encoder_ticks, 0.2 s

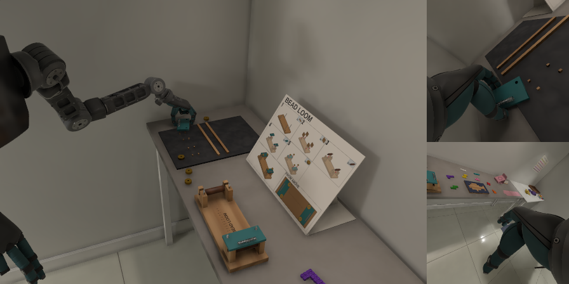R joints 45 42 -39 138 40 -110 60, 433 -155 298, 0 0 -100, 100 0 0, 96, tips 15 -12 123, 24 105 124, 6 106 125, -10 40 66. L joints -25 21 74 83 46 -59 -29, 118 805 17, 1 6 -100, -70 -71 -5, 59, tips 15 -10 125, 24 -84 125, 7 -84 126, -10 -40 66. Torso joints 410. Base. Camera 971 -333 866, -43 71 -56, 85 52 0
2563,2529,1602,3620,2505,799,2727,96,15,-12,123,24,105,124,6,106,125,-10,40,66,1761,2292,2892,2997,2574,1373,1723,59,15,-10,125,24,-84,125,7,-84,126,-10,-40,66,410,0,0,2048

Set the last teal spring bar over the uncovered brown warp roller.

2562,2530,1603,3620,2505,799,2727,96,15,-12,123,23,106,124,6,106,125,-10,40,66,1761,2292,2892,2997,2574,1373,1723,53,15,-15,125,24,-79,125,7,-79,126,-10,-40,66,410,0,0,2048
